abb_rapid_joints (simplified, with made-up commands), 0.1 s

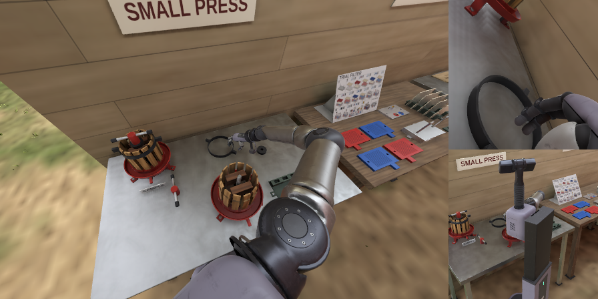R joints 82 81 60 76 -14 -24 -88, 474 -432 63, 16 7 -98, 90 39 17, 46, tips 12 10 104, 20 68 105, 5 68 105, -9 34 55. Torso joints 846. Base. Head -40 52. Camera 108 -51 712, 47 -39 -79, -64 -77 0
MoveAbsJ [81.5,81.2,59.9,76.1,-13.7,-23.9,-87.7], v10, fine, tool0;
g_MoveTo 45.5;
Set_thumb [12.3,10.2,104.2];
Set_index [19.6,68.3,105.3];
Set_middle [5.0,68.3,105.1];
Set_ring [-8.8,33.9,55.0];
Set_torso [846.4];
Set_base [0.0,0.0,0.0];
Set_head [-39.9,52.1];

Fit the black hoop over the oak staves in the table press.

MoveAbsJ [71.5,77.3,64.5,72.0,-0.3,-21.6,-99.0], v400, fine, tool0;
g_MoveTo 44.9;
Set_thumb [12.6,10.5,104.0];
Set_index [19.5,68.4,105.3];
Set_middle [4.9,68.4,105.1];
Set_ring [-8.8,33.9,55.1];
